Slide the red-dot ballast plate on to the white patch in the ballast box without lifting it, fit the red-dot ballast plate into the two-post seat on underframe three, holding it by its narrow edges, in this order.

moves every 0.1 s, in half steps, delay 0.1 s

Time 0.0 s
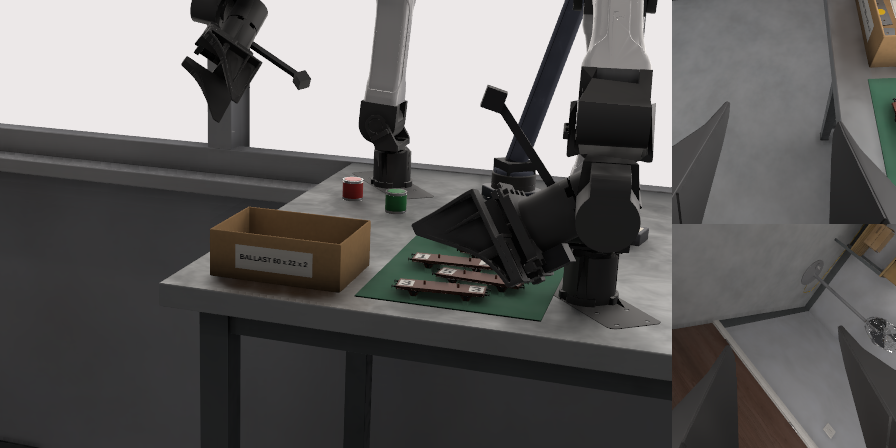C515 R457578697467567434541447426075 L523579529420555524543526586075

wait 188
L500500503497502500500
L496502511482518497500
L490502522464536495500
L479498531445554495500
L470492536435566495500
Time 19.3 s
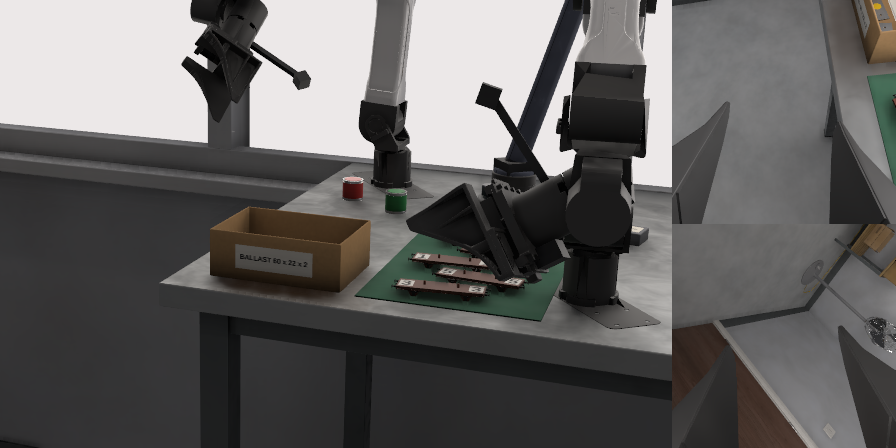C515 R457578697467567434541447426075 L522578531422557527550532580075

L463488540429572498500
L459486544429576501460
L458488547430578502460
L460490548432580504460
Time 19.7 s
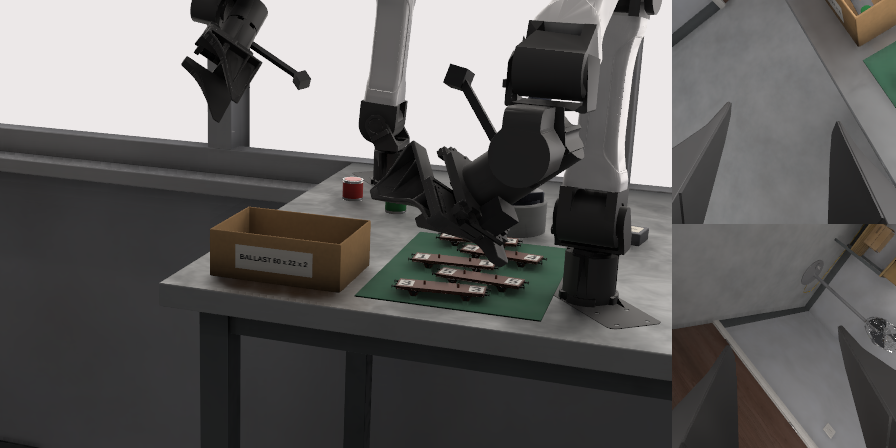C515 R457578697467567434541447426075 L515575537432565533572553544061

L461494550433582505460
L462498554436584505467
L463502558437586507500
L464506563439588506500
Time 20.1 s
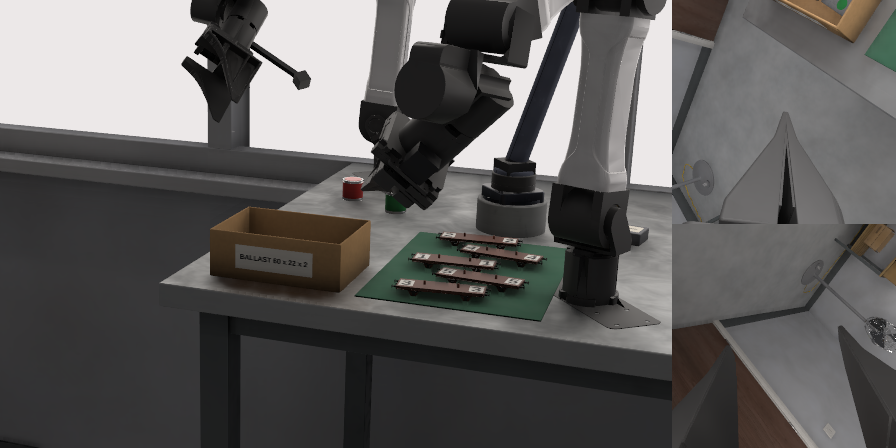C515 R457578697467567434541447426075 L507572546442573537577564495000

L466512564441590506500
L467518566444590506500
L470526566446592505500
L474532568449592505500
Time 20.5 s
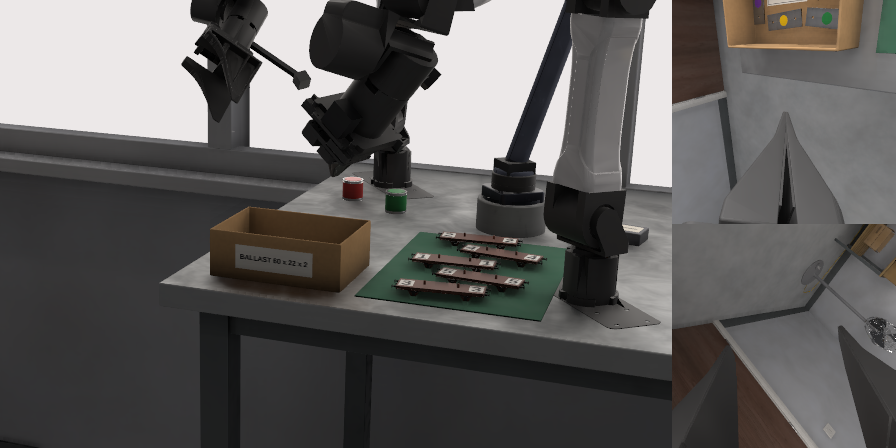C515 R457578697467567434541447426075 L500572557455580540560560447000

L477540571450594504500
L482544574452596502500
L485548577454596502500
L489550581456596501500
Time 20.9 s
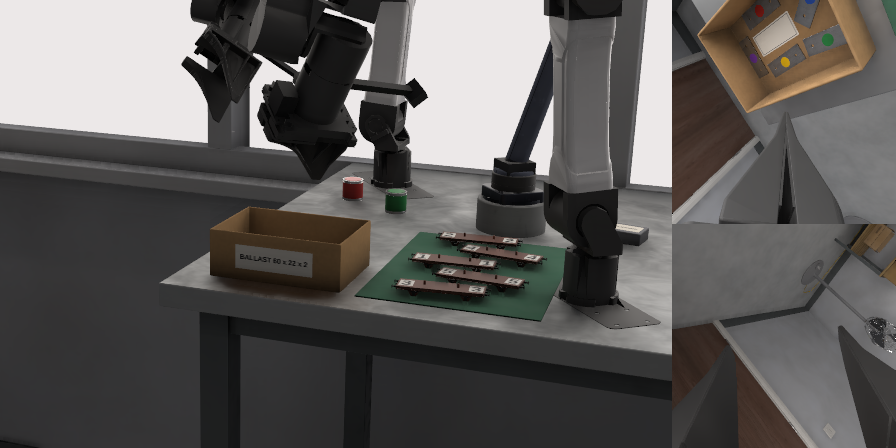C515 R457578697467567434541447426075 L495576571471587539526547415000

L491552587462592502500
L494552587466586500500
L497544576473570500500
L500536561480554499500
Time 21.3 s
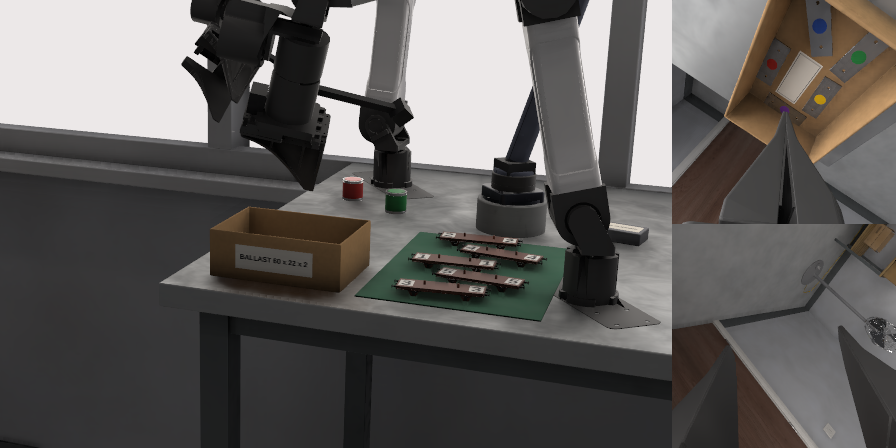C515 R457578697467567434541447426075 L493583586486593534484532407000

L502524536
hold
hold
hold
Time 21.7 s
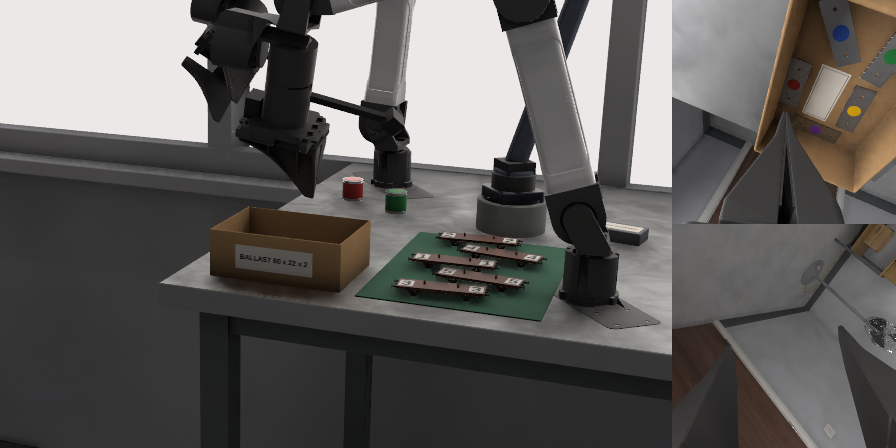C515 R457578697467567434541447426075 L493587593492595531468527409000

hold
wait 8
L476518503498506504500
L453534509497508508500
L432556516
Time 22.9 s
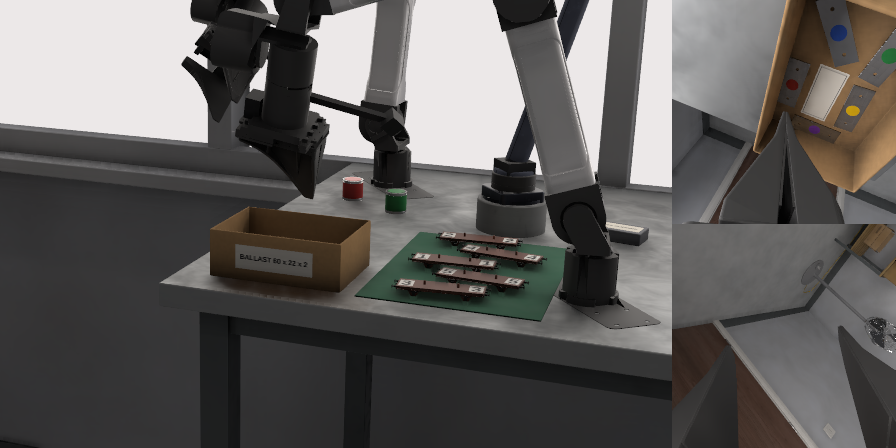C515 R457578697467567434541447426075 L493587593492595530468526409000

L426570522498508510500
L440574523498504507500
L463570521498500504500
L488560516497500500500
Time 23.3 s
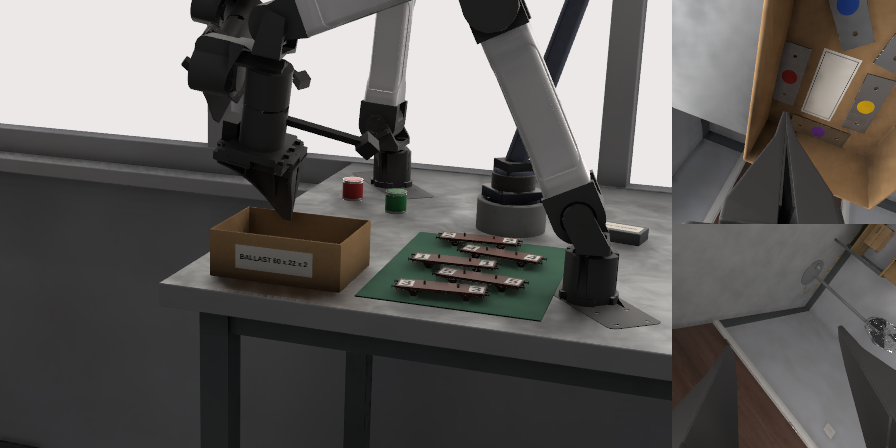C515 R457578697467567434541447426075 L485596596493595530465526410000

L505552512497498497500
L508538506497498497500
L505524503
hold
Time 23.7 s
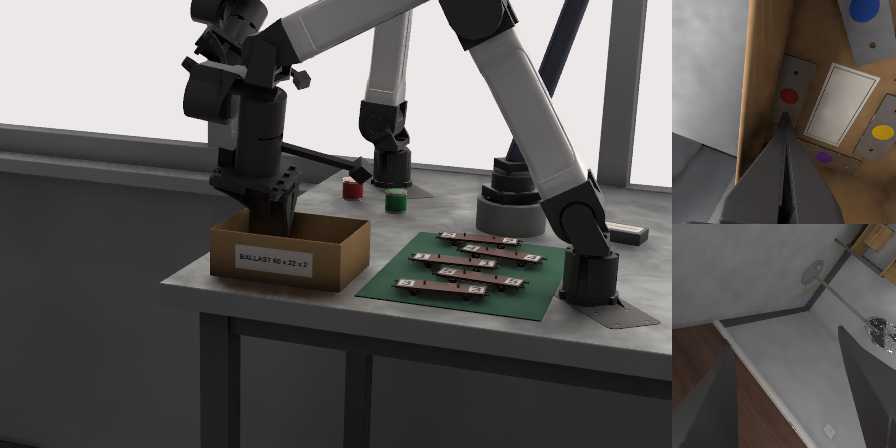C515 R457578697467567434541447426075 L485604598495596529464526410000

L496506501498498501500
L494504500
hold
hold
hold
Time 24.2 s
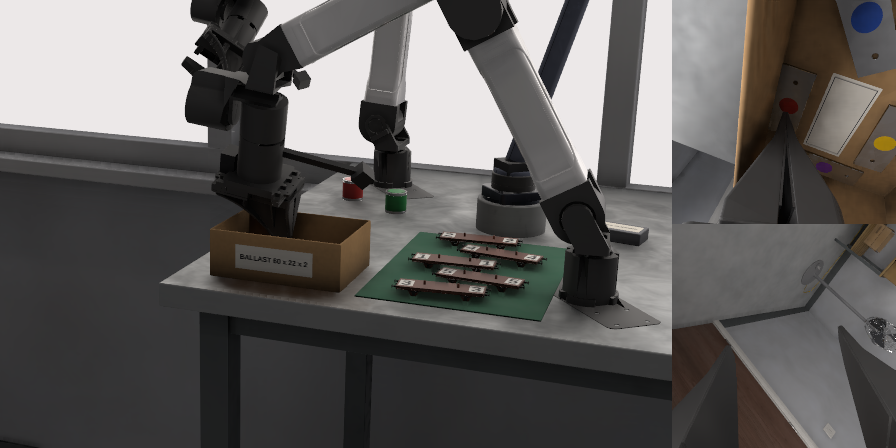C515 R457578697467567434541447426075 L486605598496596529465526410000

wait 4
L494506500501500502500
L493512498501502502500
L495514497501504502500
L499514496503506500500
L498510489502506499500
L496504480
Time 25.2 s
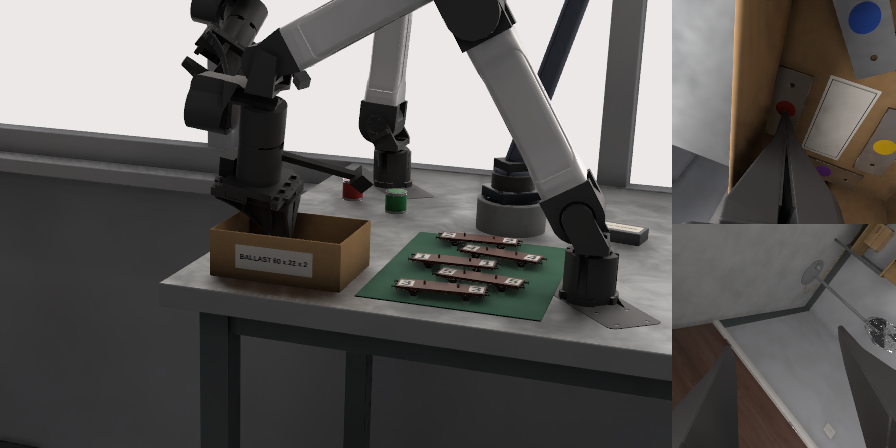C515 R457578697467567434541447426075 L485606597496596529464526410000

L494502471
L493502464
L491502463
L493502464499504498500
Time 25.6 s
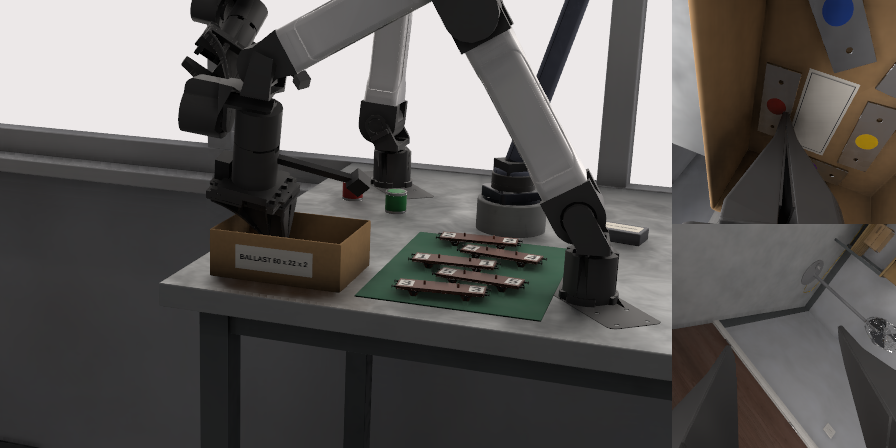C515 R457578697467567434541447426075 L484607594496595530464527411000

L491502465499502498500
L491502468
L493502477499500498500
hold
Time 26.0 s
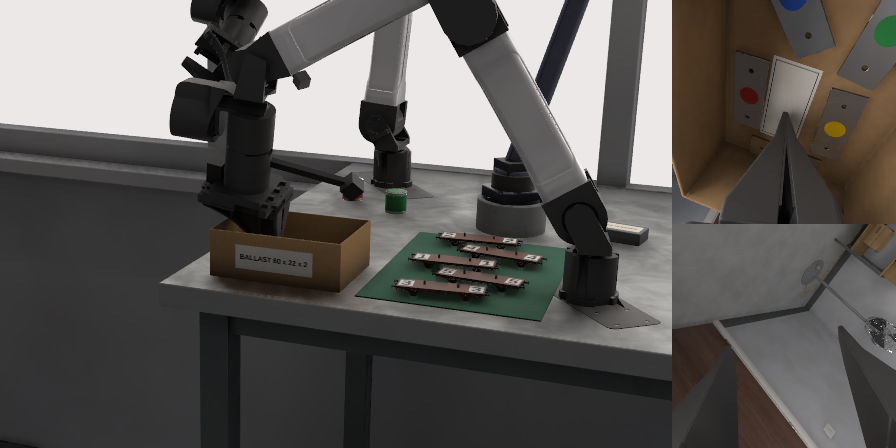C515 R457578697467567434541447426075 L482607589496595530465527410000

hold
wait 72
L500488503494496502500
L498478507488492505500
L500478521484492509500
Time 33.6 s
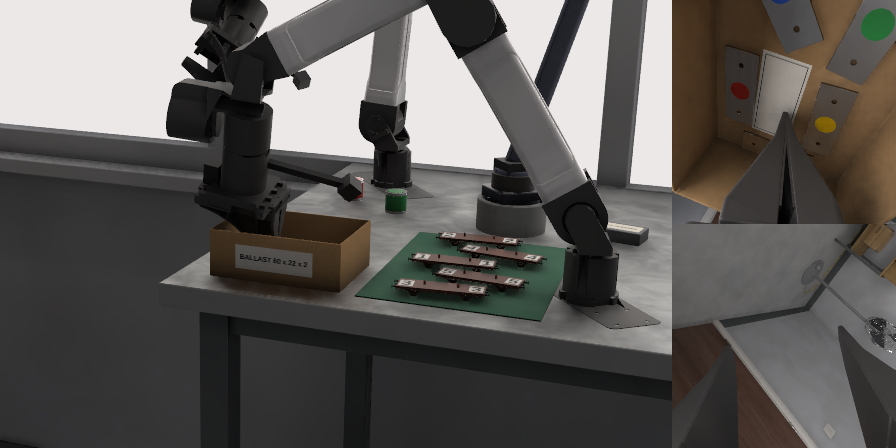C515 R457578697467567434541447426075 L482607589495595530465526410000

L503482534484494509500
L513496539484498506500
L516506534489500502500
L511506522491500502500
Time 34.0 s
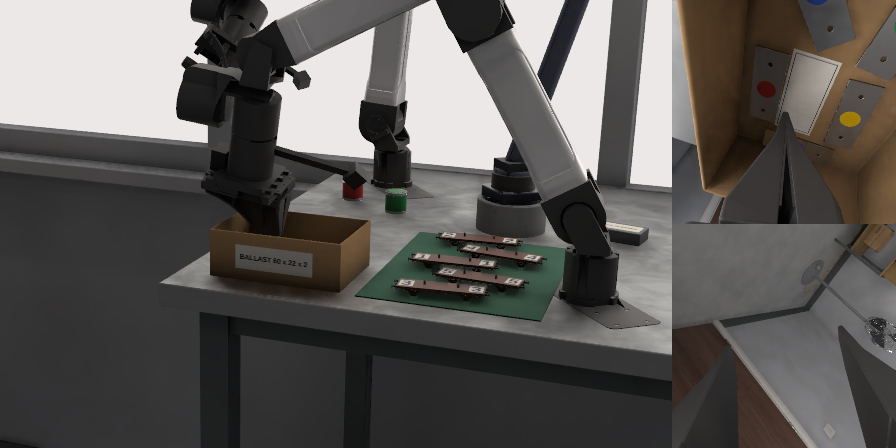C515 R457578697467567434541447426075 L483604593493597524464520409000

hold
hold
L494498500
hold
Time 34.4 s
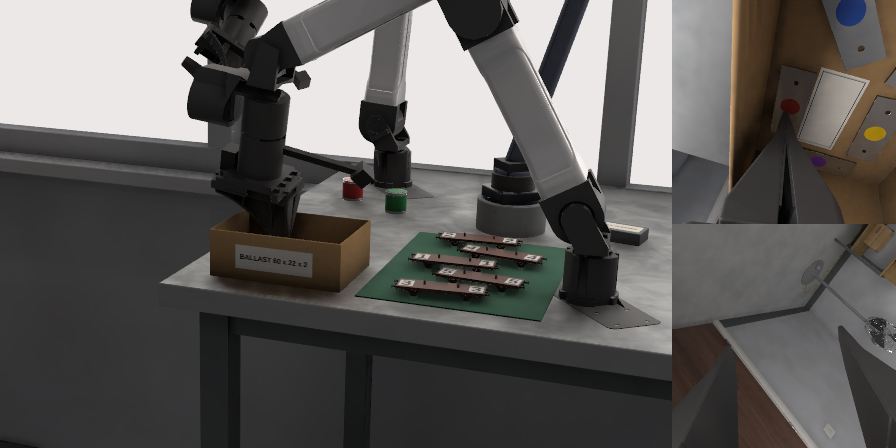C515 R457578697467567434541447426075 L485605596493597521463517409000

hold
L496498498
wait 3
L494506500501496502500
L493514498503496500500
L496520498503498500500
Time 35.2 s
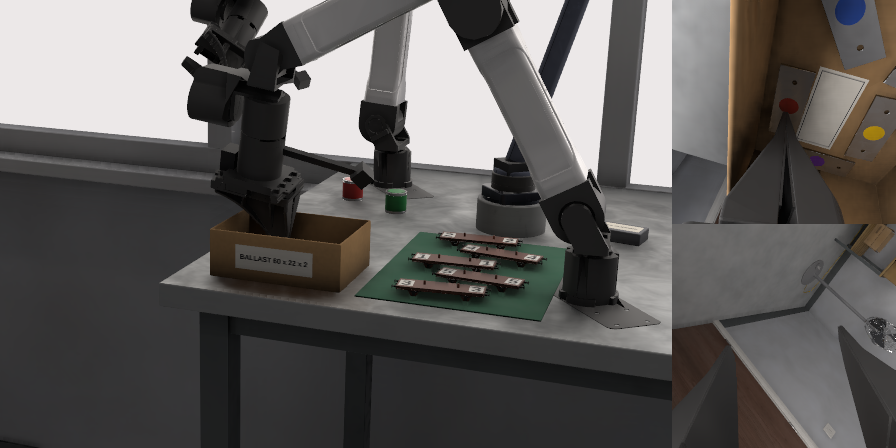C515 R457578697467567434541447426075 L485605596493598521463517408000

L502520496502500499500
L502514490502504499500
L499508480502506499500
L495508470
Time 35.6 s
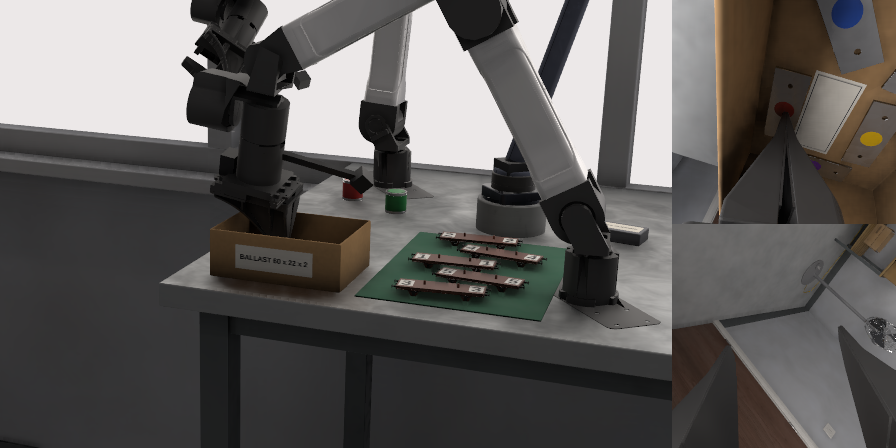C515 R457578697467567434541447426075 L485607596493597522464518408000

L491506463
L490508458497504500500
L489508459
hold
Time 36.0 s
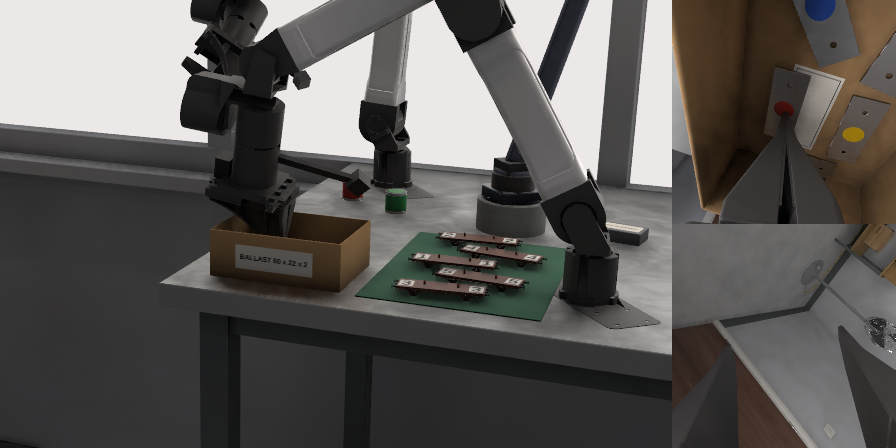C515 R457578697467567434541447426075 L483607592493597524464520409000

L494508478494504500500
hold
hold
hold
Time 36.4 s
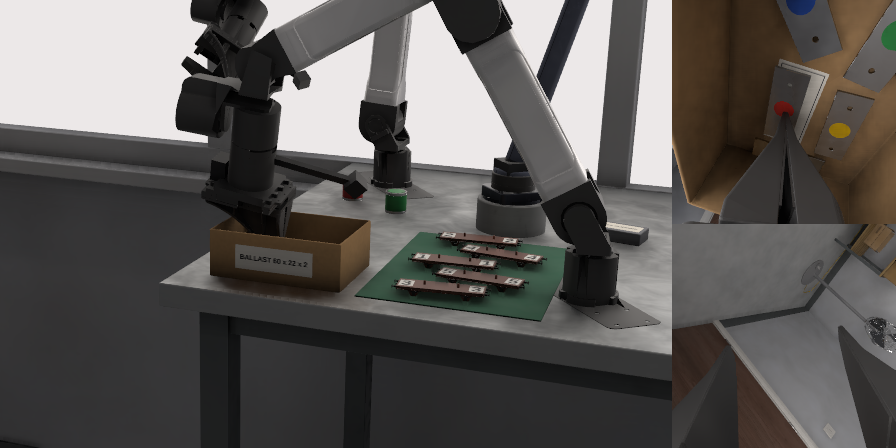C515 R457578697467567434541447426075 L483607590494597525465521409000

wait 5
L497506481
L496506477
L495506476
hold
hold
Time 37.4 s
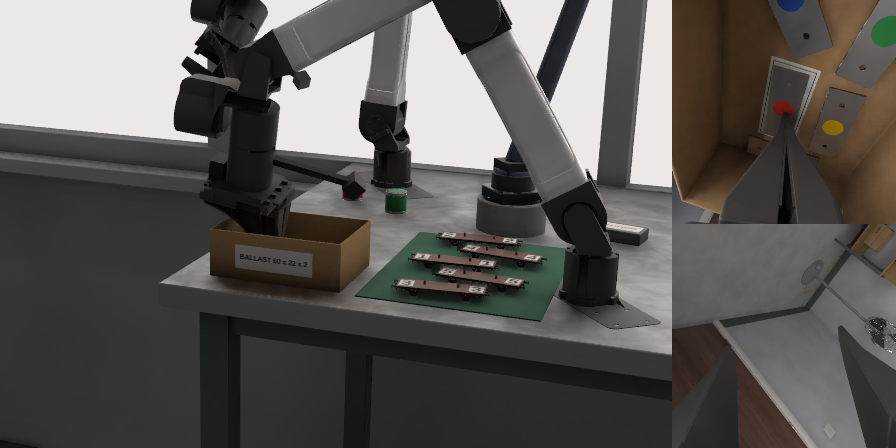C515 R457578697467567434541447426075 L482607589494597525465521409000

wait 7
L494490490493498504500
L488478492491494508500
L483476493486492512500
L483480496485490516500
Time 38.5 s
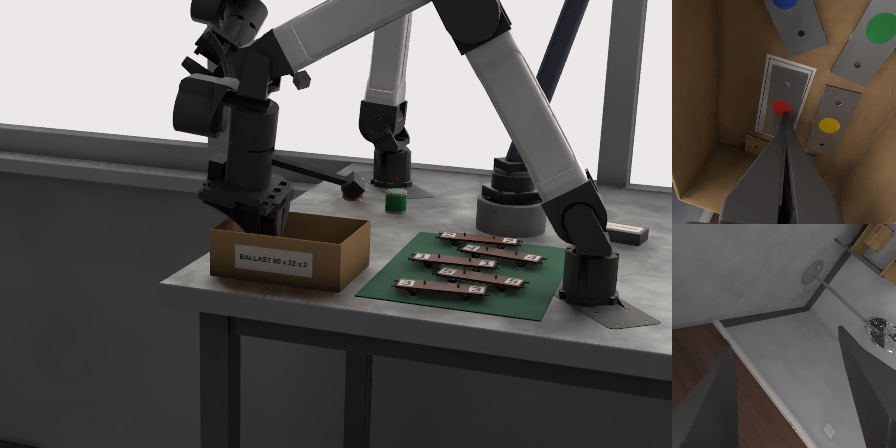C515 R457578697467567434541447426075 L482606588493597523464519409000

L488488495480488517500
L490494495479488518500
L490496495480490520500
L490496498482492519533
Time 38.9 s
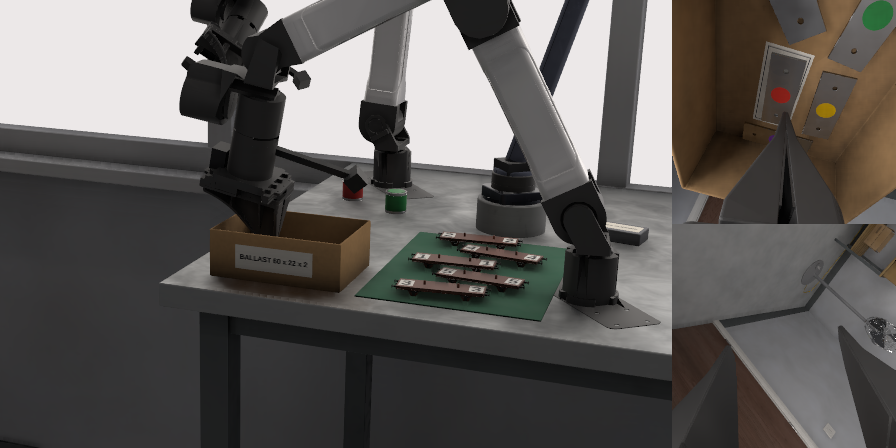C515 R457578697467567434541447426075 L481604588487598517466511407000

L492498499484494519500
L493500504
L498508501489496509500
L501514502493496504500
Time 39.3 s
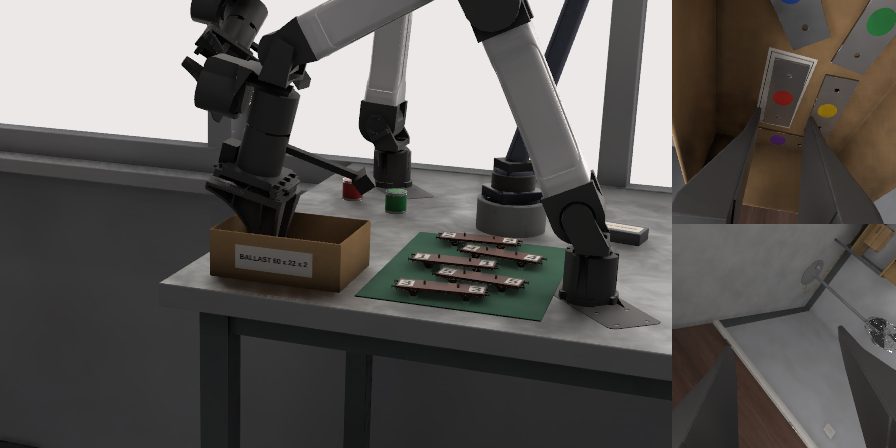C515 R457578697467567434541447426075 L482604589480598509467502406033

L502514499
hold
hold
hold
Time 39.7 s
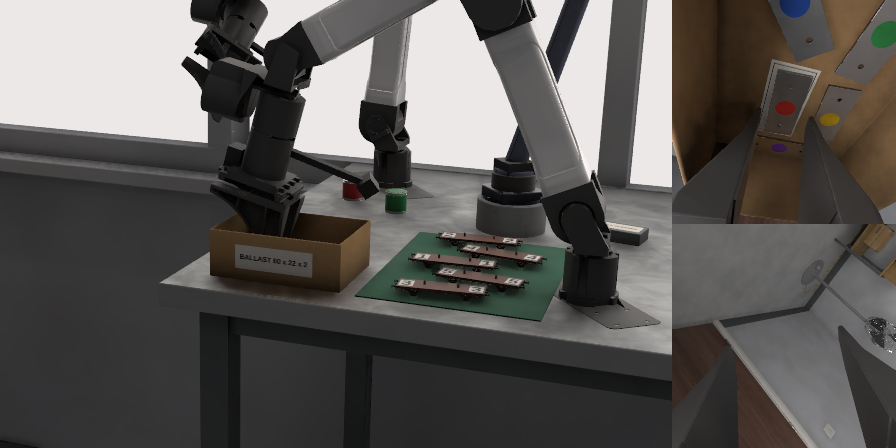C515 R457578697467567434541447426075 L483606589480598507467500406033

hold
hold
L496502498
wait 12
L493504501500500503497
L491508502
L493510504500500503497
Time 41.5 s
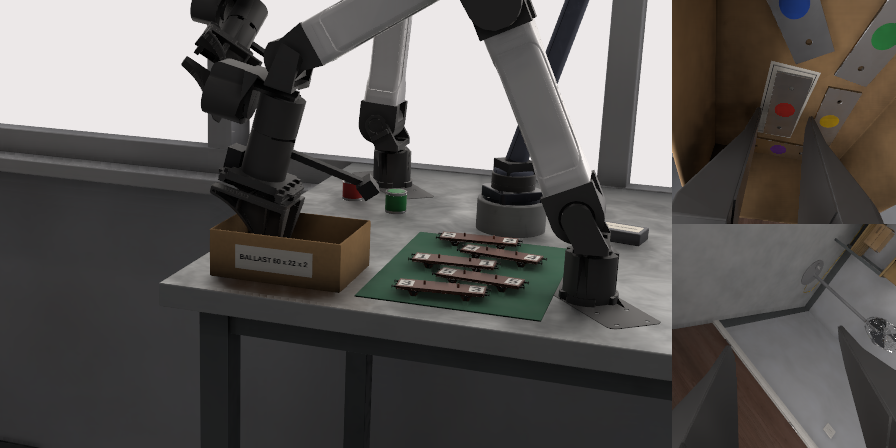C515 R457578697467567434541447426075 L483606589479598506467499405030

L494512502
hold
L497508500
hold
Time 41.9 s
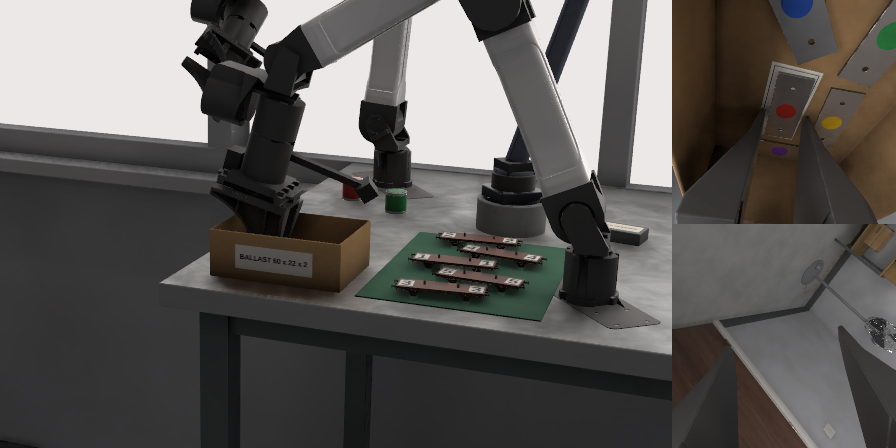C515 R457578697467567434541447426075 L482607589479598507467499406027

L497504500500500500497
hold
L497504500500500500497
hold
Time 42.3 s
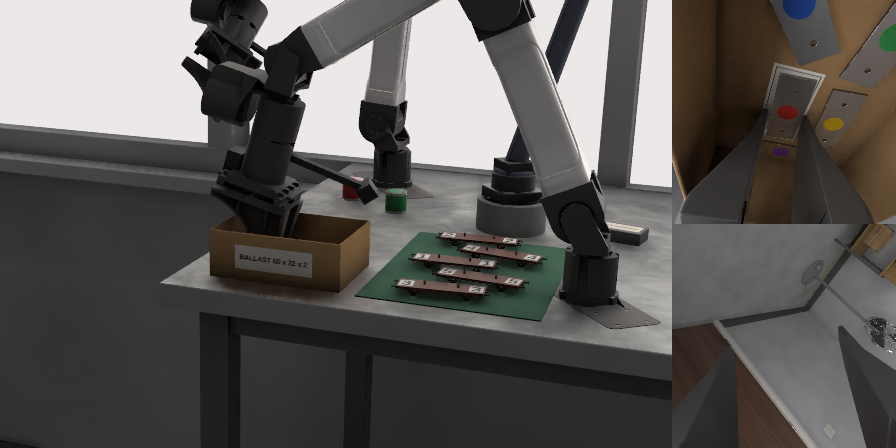C515 R457578697467567434541447426075 L482607589479597507467499406024

L497504500498500501497
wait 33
L522478494498500491500
L541450489496500483500
L542414487497502484500
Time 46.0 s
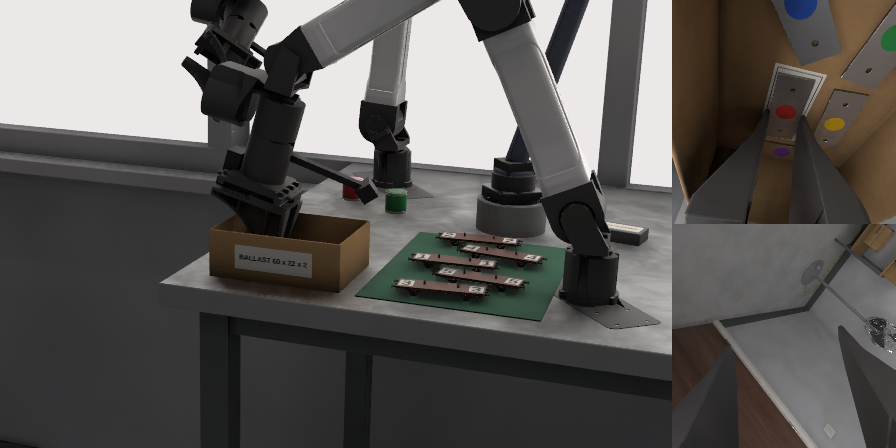C515 R457578697467567434541447426075 L482607589479598507467500406021

L536390487496502490500
L540388482500504497500
L552400471501504502500
L586428452500502500500
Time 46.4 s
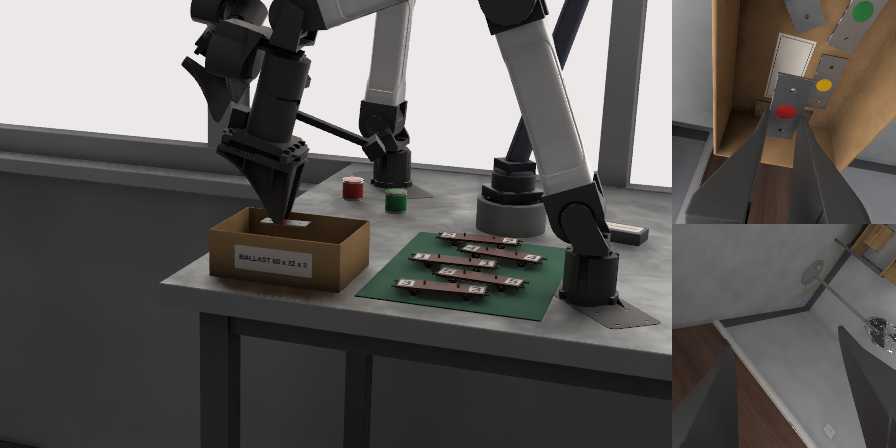C515 R457578697467567434541447426075 L485592588479598507467500406021

L615458437
L638488428499500496500
L644508428499500493500
L634526432
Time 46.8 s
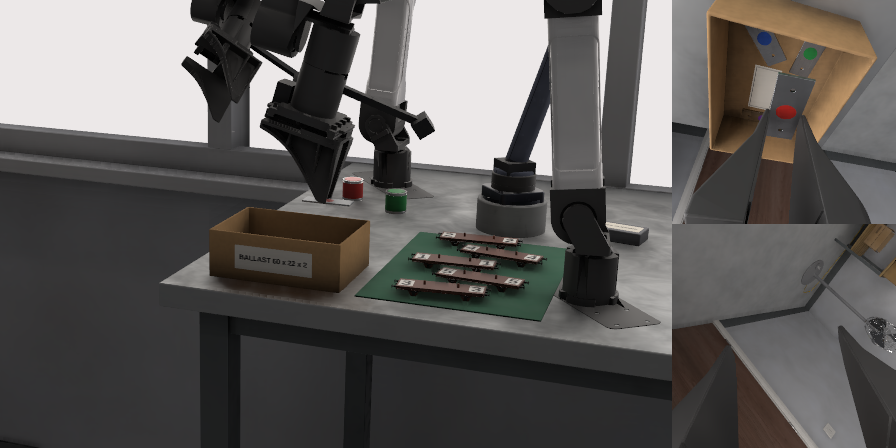C515 R457578697467567434541447426075 L498585580478597506468499405021

L621538438500500494500
L603546442502500499500
L586550447501496502500
L572554458500496500500
